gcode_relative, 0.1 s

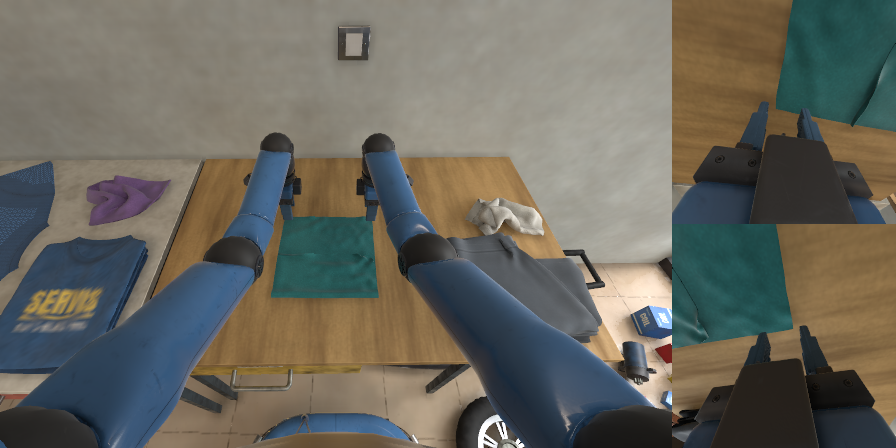R 695 -103 851, 0 0 -100, 100 -1 0, 44. L 698 141 853, 0 0 -100, -100 0 0, 44. Base. Head 0 52. Camera 106 0 1532, 62 0 -78, 0 -100 0

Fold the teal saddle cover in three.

T1 G91 G1 X0.2 Y0.5 Z-3.2
T2 G91 G1 X0.2 Y0.1 Z-3.2
